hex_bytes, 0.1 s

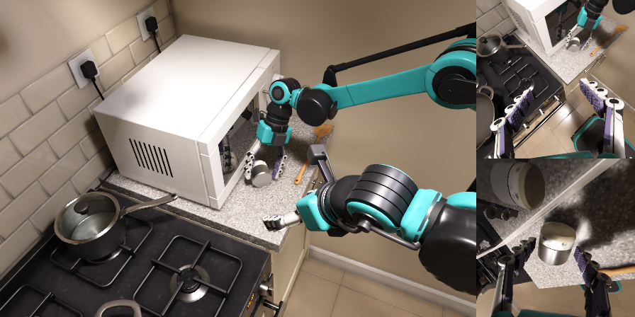R 12 787 736, -27 93 -26, 90 34 27, 78. L 59 551 420, -34 77 55, 85 0 53, 92. Camera 827, -5 70 71, 100 7 0

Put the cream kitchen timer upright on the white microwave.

800800800800800800AC8800800800800800800358
